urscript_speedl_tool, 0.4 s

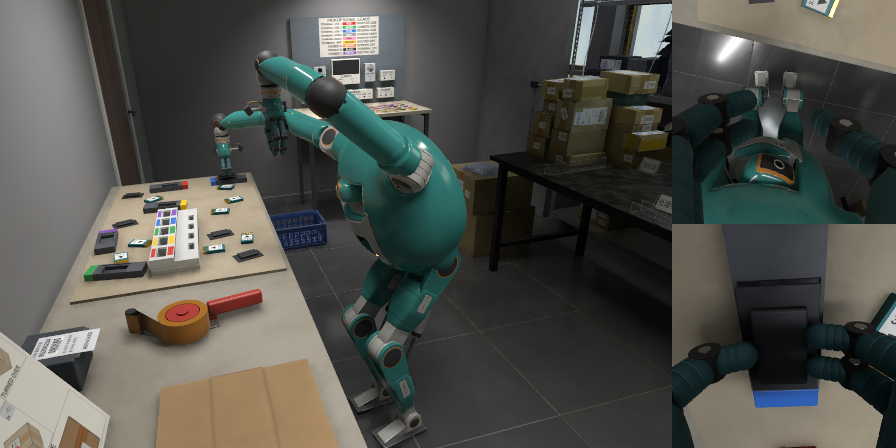R -499 597 2033, 0 100 0, 26 0 -97, 30, tips 0 -26 130, 12 22 131, -12 22 130. L -189 329 1389, 0 100 0, -43 0 90, 38, tips 0 28 145, 12 -27 146, -12 -27 146. Base. Camera 637, -1 38 92, 100 3 0

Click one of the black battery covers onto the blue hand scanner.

speedl(in_tool([0.001, 0.001, 0.036, 0.00, 0.00, 0.00]), a=5) # right
rq_move(224) # right
set_thumb([0.000, 0.000, 0.000]) # right
set_index([0.000, 0.000, 0.000]) # right
set_middle([0.000, 0.000, 0.000]) # right
speedl(in_tool([0.000, 0.000, 0.000, 0.00, 0.00, 0.00]), a=5) # left
rq_move(178) # left
set_thumb([0.000, 0.000, 0.000]) # left
set_index([0.000, 0.000, 0.000]) # left
set_middle([0.000, 0.000, 0.000]) # left
set_base([0.000, 0.000, 0.000])
